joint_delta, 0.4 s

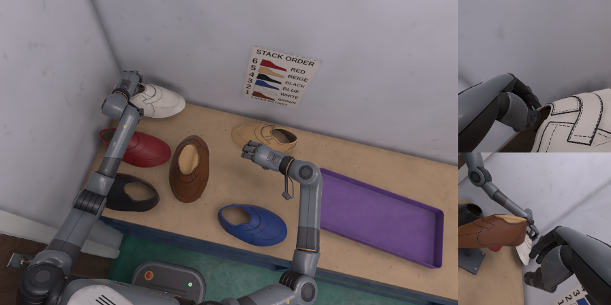R joints 34 64 -17 77 -52 69 98, 609 -252 265, 34 43 -84, 14 86 49, 26, tips 17 26 124, 25 68 124, 6 68 124, -15 69 121. L joints 53 13 -2 53 -2 -36 14, 868 259 179, 54 9 -83, -84 3 -54, 0, tips 17 -43 122, 24 -58 124, 6 -57 124, -13 -54 121. Torso joints 659. Camera 190 -175 1221, 40 0 -92, 19 -98 9

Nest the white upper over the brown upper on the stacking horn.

R497502502503501500501500t500500500i500500500m500500500r500500500 L511530494560611412410500t504475486i499516493m500507497r500503499
